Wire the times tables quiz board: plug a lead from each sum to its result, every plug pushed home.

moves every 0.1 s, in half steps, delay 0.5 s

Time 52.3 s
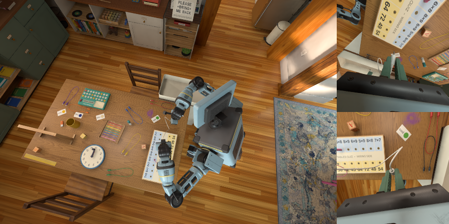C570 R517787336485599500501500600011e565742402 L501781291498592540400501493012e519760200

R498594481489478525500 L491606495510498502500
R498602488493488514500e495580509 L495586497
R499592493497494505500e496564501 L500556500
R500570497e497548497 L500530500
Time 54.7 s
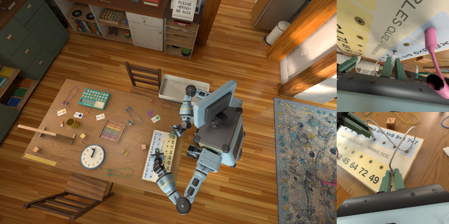C570 R516837312438571467452499588011e560779405 L487835282489569571401500486012e537774185

R500520500e499504498 L499520498
R501518502e499506496
R501522502 L501508502
R501526502 L501508502
R501526502
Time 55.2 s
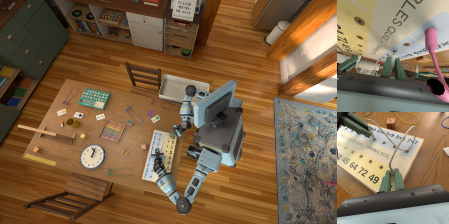C570 R516837312437570467452499588011e560780405 L487835282489569572401500486012e537774184

hold
hold
R501524502 L500514500
R501530502 L500520500
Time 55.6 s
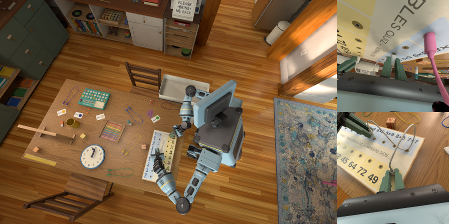C570 R517838312436569466452499588011e561781405 L487837282489569571401499485012e537775185

R503532503 L500520500
hold
hold
R501534502 L502522499
